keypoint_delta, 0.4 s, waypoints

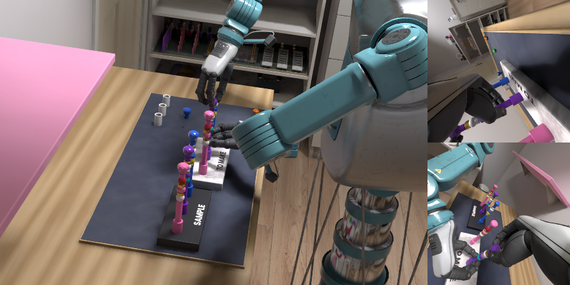R 77 742 1532, 0 100 0, -61 0 -79, 16, tips 15 31 125, 21 61 126, 4 63 125. L 80 858 1533, -92 37 11, -12 1 -99, 5, tips 12 -37 123, 18 -57 125, 4 -57 126. Base. Camera 939, 5 49 87, 99 -10 0

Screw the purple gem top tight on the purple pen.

R496500499499501477502501526t500506498i500496499m500497499 L500503499502502505501502495t504468484i502522490m501513493 B500500500
